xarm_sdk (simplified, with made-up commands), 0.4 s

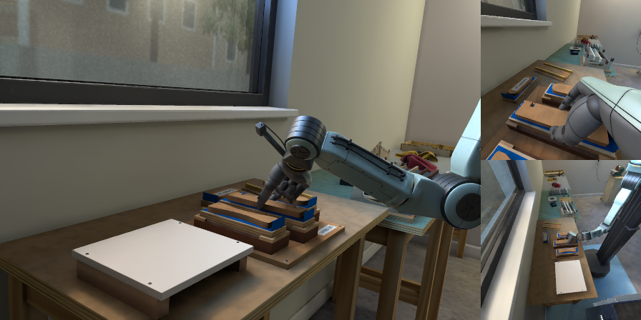R 586 98 33, 54 -3 -84, -7 -100 0, 24, tips 19 27 149, 20 85 150, 8 54 76, -14 52 67. Base. Camera 162 986 304, 49 -85 -18, -86 -51 8
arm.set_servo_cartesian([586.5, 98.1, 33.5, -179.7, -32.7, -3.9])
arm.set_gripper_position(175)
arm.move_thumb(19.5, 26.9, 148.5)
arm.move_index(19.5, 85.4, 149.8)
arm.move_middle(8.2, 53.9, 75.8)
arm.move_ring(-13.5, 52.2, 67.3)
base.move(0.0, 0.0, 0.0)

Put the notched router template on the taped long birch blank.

arm.set_servo_cartesian([586.8, 98.4, 28.3, -179.7, -32.7, -3.9])
arm.set_gripper_position(189)
arm.move_thumb(19.6, 25.2, 148.6)
arm.move_index(19.5, 86.5, 149.8)
arm.move_middle(8.3, 53.2, 76.4)
arm.move_ring(-13.5, 52.3, 67.4)
